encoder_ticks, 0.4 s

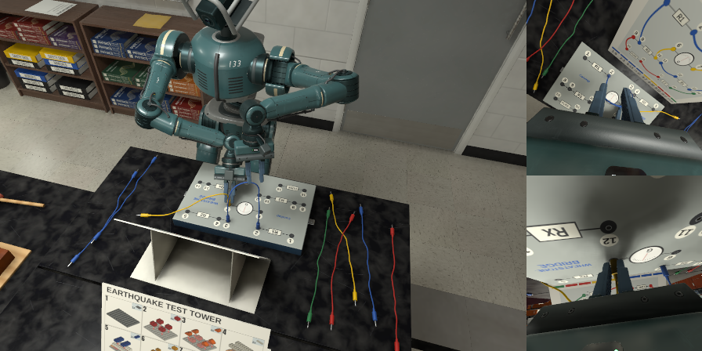R joints 82 -6 -112 94 -140 77 -75, 429 126 861, 61 12 -78, -19 98 0, 12. L joints 119 48 -109 105 -88 84 -101, 498 244 1083, 27 12 -95, 42 -91 1, 26. Torso joints 406. Base. Camera 1206 442 1883, -66 -16 -73, -26 97 2
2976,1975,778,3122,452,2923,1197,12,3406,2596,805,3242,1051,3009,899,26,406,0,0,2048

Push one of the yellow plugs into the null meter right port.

2977,1976,778,3124,453,2923,1197,27,3405,2597,804,3242,1051,3008,898,26,406,0,0,2048
